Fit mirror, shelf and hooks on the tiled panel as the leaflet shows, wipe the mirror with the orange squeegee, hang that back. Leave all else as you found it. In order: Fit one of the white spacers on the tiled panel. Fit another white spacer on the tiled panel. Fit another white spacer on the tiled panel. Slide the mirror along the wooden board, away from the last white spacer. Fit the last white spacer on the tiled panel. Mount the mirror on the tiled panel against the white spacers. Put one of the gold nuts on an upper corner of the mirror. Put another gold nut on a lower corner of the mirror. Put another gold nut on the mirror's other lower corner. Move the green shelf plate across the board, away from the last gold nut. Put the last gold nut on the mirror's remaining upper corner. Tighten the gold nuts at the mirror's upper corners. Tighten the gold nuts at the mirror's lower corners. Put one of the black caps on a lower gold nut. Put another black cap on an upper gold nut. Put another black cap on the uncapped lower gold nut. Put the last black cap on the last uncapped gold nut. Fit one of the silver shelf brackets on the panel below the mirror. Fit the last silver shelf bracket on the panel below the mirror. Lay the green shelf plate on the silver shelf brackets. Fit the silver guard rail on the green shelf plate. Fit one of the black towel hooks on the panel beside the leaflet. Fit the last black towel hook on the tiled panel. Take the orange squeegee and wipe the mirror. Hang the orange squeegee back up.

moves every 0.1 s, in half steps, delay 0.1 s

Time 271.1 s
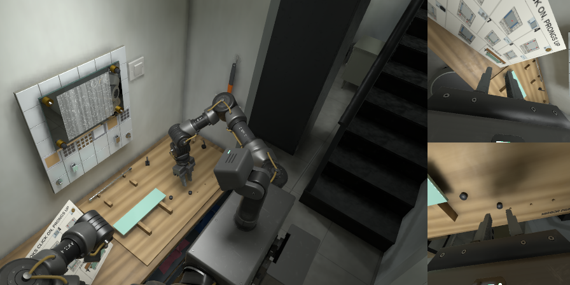C545 R504807485523596484557500582032e537704511 L425761374471591531486464592030e425668304

hold
R502500500
hold
R500500500
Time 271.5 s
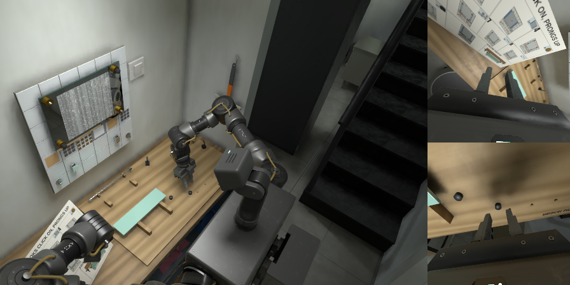C545 R506809485525595482557501582032e537708512 L426761374471591531486464592030e425668304

hold
hold
R507522495500500498500
R512546489
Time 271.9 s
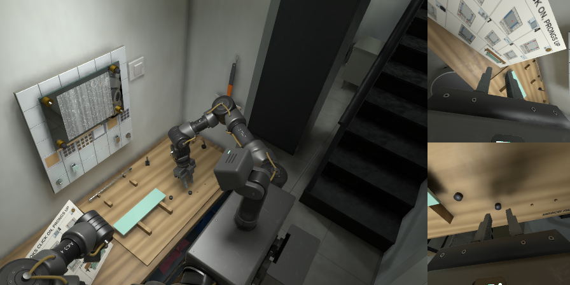C545 R506809485524595482557501582032e538708512 L425761374471591531486464592030e425668304

R514558488
R514554490500502500500
R509534493
hold
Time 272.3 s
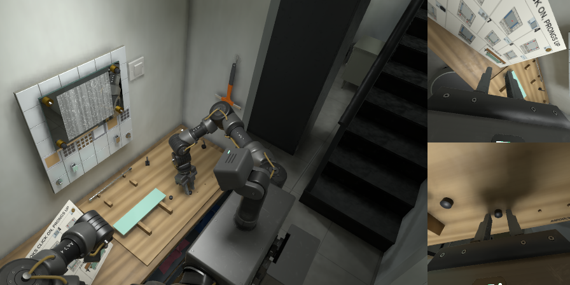C545 R509820483526595482558500581032e536715511 L425761374471591531486464592030e425668304

R500500498
R500498498500500500477
hold
hold
hold
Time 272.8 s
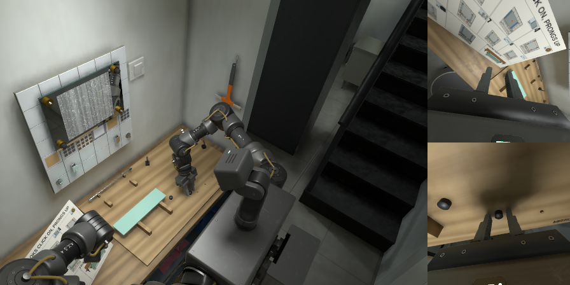C545 R509821483525595482558500581032e536716511 L425761374471591531486464592030e425668304

hold
hold
hold
hold
R493474505
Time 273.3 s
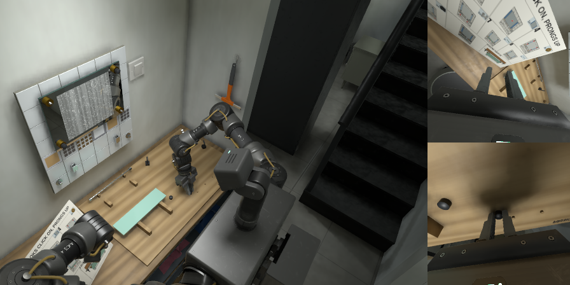C545 R509821483525595482558500581017e536716511 L425761374471591531486464592030e425668304

R484444510
R474414515
R468402516502500502500
R458404512510500514500e508430497
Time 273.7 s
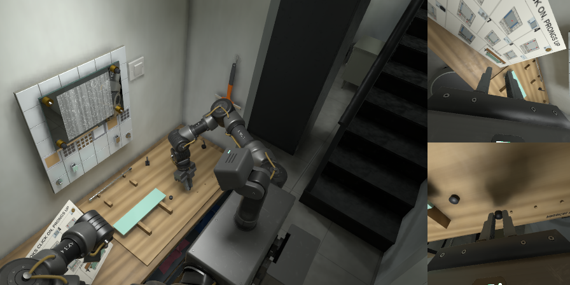C545 R506811484525595482558500581017e537710511 L425761374471591531486464592030e425668304

R452418510519500525500e516434498
R447422507522500531500
R443422504522500533500
R443422504522500531500
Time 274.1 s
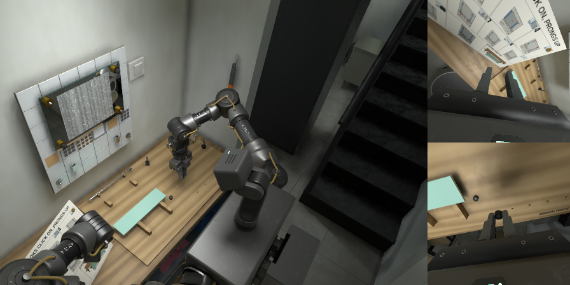C545 R496793487511599492558500581017e540697511 L425761374471591531486464592030e425668304

R441422504524500534500
R441422504524500534500
R441420504524500534500
R441418504524500534500e498450482
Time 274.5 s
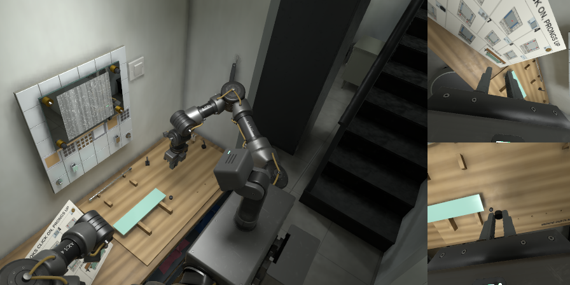C545 R484777488488599509558500581017e542687510 L425761374471591531486464592030e425668304

R443420504524500534500
R443420504524500534500
R443418504524500534500
R443416504524500534500
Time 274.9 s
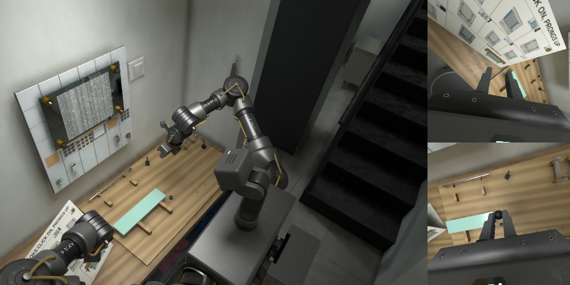C545 R472760489465590525558500581017e542678506 L425761374471591531486464592030e425668304

R445416503524500532500e488456472
R443414502524500534500e489442462
R443414502524500534500e489444460
R445414503524500534500e487458466
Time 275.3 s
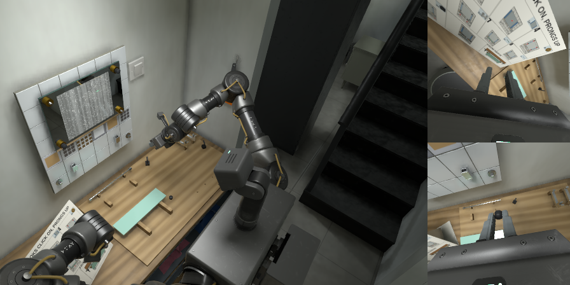C545 R461743489446575539558500581017e540668500 L425761374471591531486464592030e425668304

R445414503524500534500
R447414503524500534500
R447416503524500534500
R454424500520500529500
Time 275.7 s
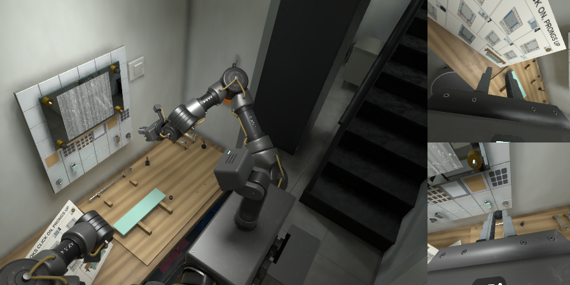C545 R449725490431553549558500581017e536662494 L425761374471591531486464592030e425668304

R464438499517500523500
R476456501512500516500
R486474502507500511500
hold
